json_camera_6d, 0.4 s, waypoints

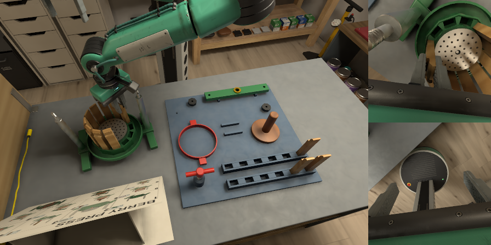R -372 -347 674, 2 56 83, -95 -24 18, 110. L -209 -50 695, 2 55 83, -63 65 -42, 13. Base. Camera 684, -2 -56 -83
{"right": {"position": [-0.372, -0.347, 0.674], "rotation": [-0.304, 0.790, -0.532, -0.953, -0.242, 0.184], "gripper": 0.110}, "left": {"position": [-0.209, -0.050, 0.695], "rotation": [0.773, 0.519, -0.365, -0.634, 0.652, -0.416], "gripper": 0.013}, "base": [0.000, 0.000, 0.000]}

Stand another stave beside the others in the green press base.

{"right": {"position": [-0.372, -0.347, 0.674], "rotation": [-0.304, 0.790, -0.533, -0.953, -0.242, 0.184], "gripper": 0.110}, "left": {"position": [-0.209, -0.050, 0.695], "rotation": [0.773, 0.519, -0.366, -0.634, 0.651, -0.417], "gripper": 0.023}, "base": [0.000, 0.000, 0.000]}
